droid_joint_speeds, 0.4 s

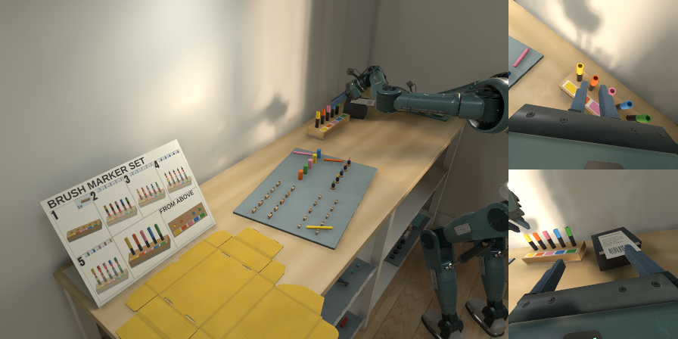R joints 80 -10 -115 47 -44 -16 -34, 654 209 108, 67 72 -18, 73 -68 0, 110. L joints 81 50 -82 77 34 -91 -90, 610 480 158, 33 69 -64, 90 -44 0, 22. Torso joints 350. Base. Camera -836 1264 795, 82 -23 -53, -27 -96 0

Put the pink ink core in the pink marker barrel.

[0.00, 0.00, 0.00, 0.00, 0.00, 0.00, 0.00, 0.00, 0.01, -0.13, 0.15, -0.40, 0.23, -0.34, 0.21, 0.80, 0.000, 0.000, 0.000, 0.000]
